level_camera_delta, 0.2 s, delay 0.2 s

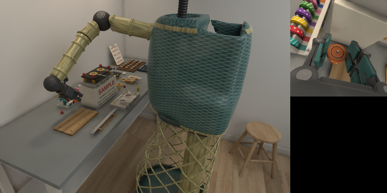R -433 616 1092, 23 70 67, 94 1 -34, 43. Base. Camera 1575, 1 49 87, 100 -2 0

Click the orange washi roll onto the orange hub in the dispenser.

R444474546466499512488
